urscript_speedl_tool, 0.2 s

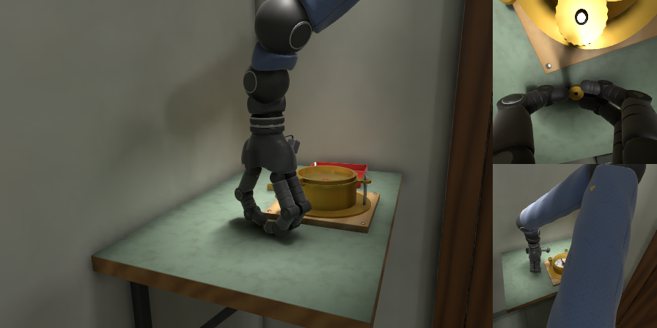R 33 274 632, 0 100 0, 68 0 -74, 15, tips 0 -20 158, 15 18 159, -15 17 159. Base. Camera 279, -1 23 97, 100 3 0

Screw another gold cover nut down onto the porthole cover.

speedl(in_tool([-0.001, -0.002, -0.024, 0.00, 0.00, 0.00]), a=5)
rq_move(255)
set_thumb([0.000, 0.000, 0.000])
set_index([0.000, 0.000, 0.000])
set_middle([0.000, 0.000, 0.000])
set_base([0.000, 0.000, 0.00])
